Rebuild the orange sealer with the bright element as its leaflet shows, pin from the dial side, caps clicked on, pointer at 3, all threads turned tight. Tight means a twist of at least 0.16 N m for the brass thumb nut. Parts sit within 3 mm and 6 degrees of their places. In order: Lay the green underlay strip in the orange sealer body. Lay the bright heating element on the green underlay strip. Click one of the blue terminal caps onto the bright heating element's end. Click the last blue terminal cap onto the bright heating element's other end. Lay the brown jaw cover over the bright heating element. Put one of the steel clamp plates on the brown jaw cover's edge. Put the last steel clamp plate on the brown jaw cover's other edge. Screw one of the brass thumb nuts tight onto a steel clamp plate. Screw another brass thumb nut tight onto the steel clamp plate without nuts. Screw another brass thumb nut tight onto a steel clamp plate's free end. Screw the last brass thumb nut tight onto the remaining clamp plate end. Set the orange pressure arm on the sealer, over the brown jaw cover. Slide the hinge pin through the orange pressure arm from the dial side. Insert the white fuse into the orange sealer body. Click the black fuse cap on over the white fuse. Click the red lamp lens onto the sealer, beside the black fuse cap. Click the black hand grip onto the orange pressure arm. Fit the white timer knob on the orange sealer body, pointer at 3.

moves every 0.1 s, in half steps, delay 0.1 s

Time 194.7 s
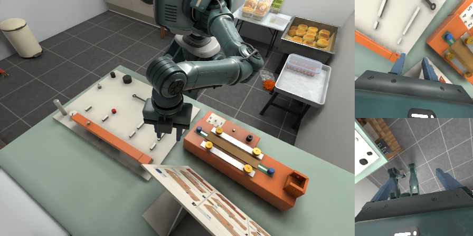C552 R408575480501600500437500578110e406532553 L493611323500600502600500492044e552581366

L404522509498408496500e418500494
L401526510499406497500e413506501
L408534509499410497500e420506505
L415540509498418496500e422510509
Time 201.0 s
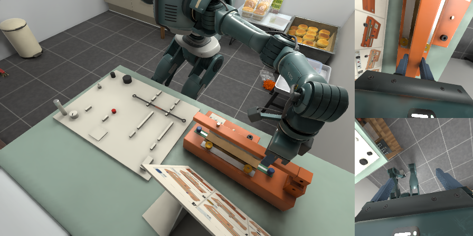C552 R408575479501600500437500578110e406532553 L561610306499600499559501581030e579576376

hold
L499500502501502503500
L499504502502502504500
L497508501
L497510501
L499508502
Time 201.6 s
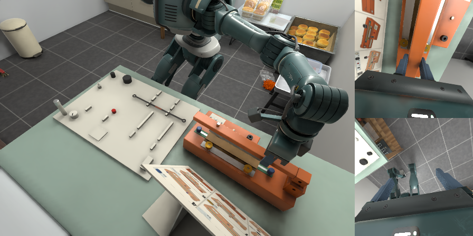C552 R408575479501600500437500578110e406532553 L561612306498600500560501580030e579576376

L502508501
L500510500
L500510500
L500508500
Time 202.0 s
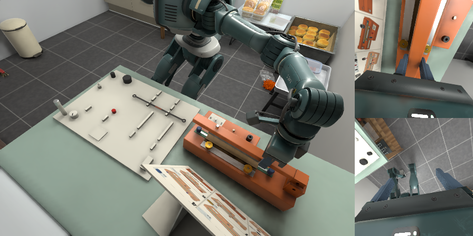C552 R408575479501600500437500578110e406532553 L561614306498600500560501580030e580576377

L500508500
L502510501
L502510501
L500508500
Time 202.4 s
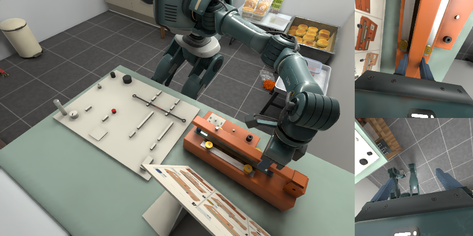C552 R408575479501600500437500578110e406532553 L561617305498600500560501580030e580577377

L500508500
L500504500
hold
hold
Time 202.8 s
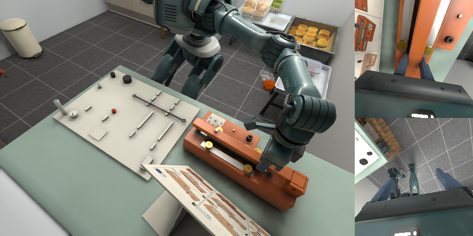C552 R408575480501600500437500578110e406532553 L561618305498600500560501580030e580577377

L499500502500500500513
hold
hold
L500500500
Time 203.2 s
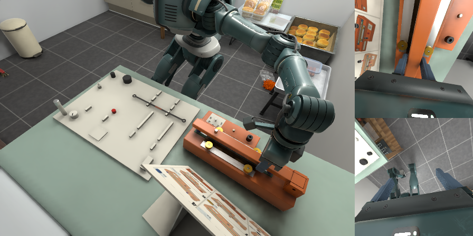C552 R408575480501600500437500578110e406532553 L561618306499600500560501580038e581577377

hold
L500492500
L500478500
L488458504501506503500
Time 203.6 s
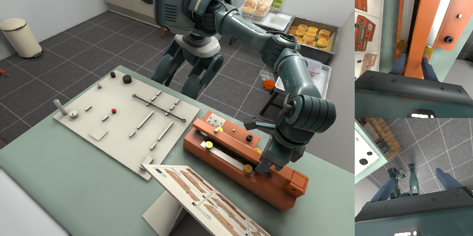C552 R408575479501600500437500578110e406532553 L561618305498600500560501580043e580577377

L469440511498514506500
L443440522495526511500
L417452532492538516491
L402466537489546521500
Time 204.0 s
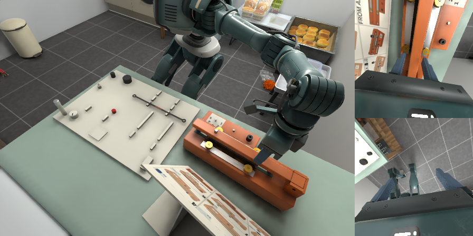C552 R408575480501600500437500578110e406532553 L555607308494600499567505574043e580576377

L398476536486548522500
L397484538486550522500
L393490540484552521500
L393492540481550521500
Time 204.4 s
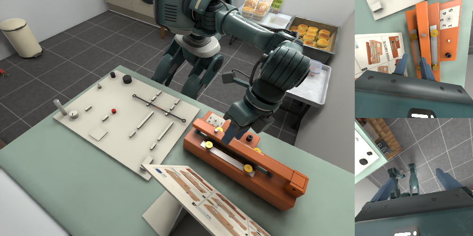C552 R408575480501600500437500578110e406532553 L534601316478597494586522545034e583575379

L393496540480548520500
L396498540478546519500
L395500541475546520500
L395502541474544519500
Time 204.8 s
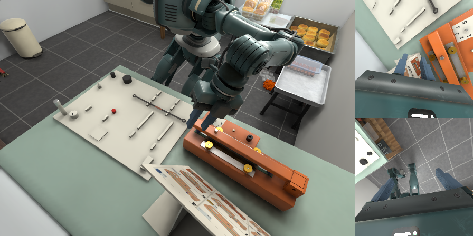C552 R408575480501600500437500578110e406532553 L511600325462592491592539508034e583575379

L396504540469544518500
L394504538467544517500
L396504540467542517500
L396506540465540518500
